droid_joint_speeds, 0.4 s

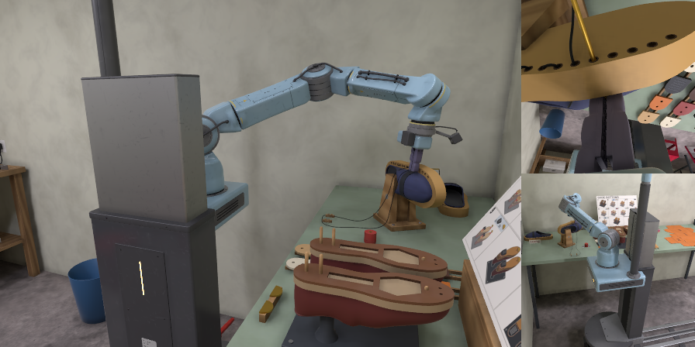R joints 48 68 -71 72 29 103 94, 184 -599 1005, 0 9 -100, -87 -49 -5, 1. Torso joints 582. Base. Camera -826 -557 1222, 90 36 -24, 37 -93 -2

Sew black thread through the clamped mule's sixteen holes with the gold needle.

[-0.08, -0.06, -0.02, 0.26, 0.03, -0.12, -0.09, 1.00, 0.000, 0.000, 0.000, 0.000]
